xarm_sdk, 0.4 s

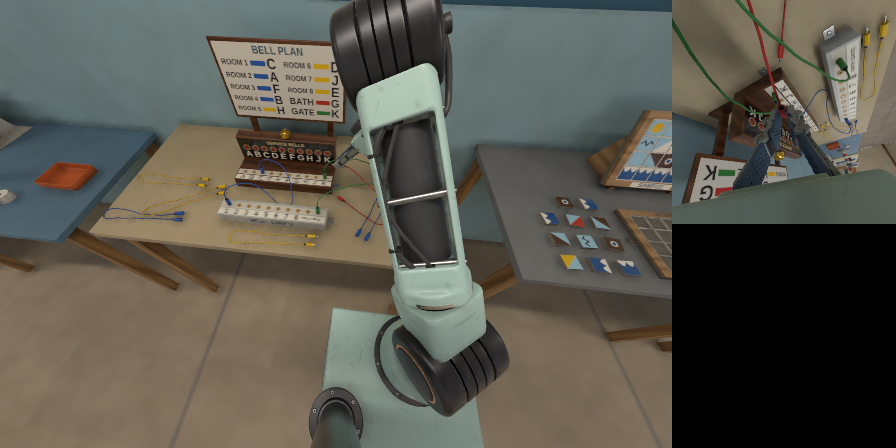R 571 202 172, 15 55 -82, -97 26 0, 13. Base. Camera -11 143 686, 54 7 -84, 13 -99 0
arm.set_servo_cartesian([571.4, 202.3, 172.2, -179.9, 34.6, -105.1])
arm.set_gripper_position(77)
base.move(0.0, 0.0, 0.0)

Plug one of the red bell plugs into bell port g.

arm.set_servo_cartesian([553.5, 246.0, 179.7, -180.0, 20.9, -76.1])
arm.set_gripper_position(0)
base.move(0.0, 0.2, 0.0)
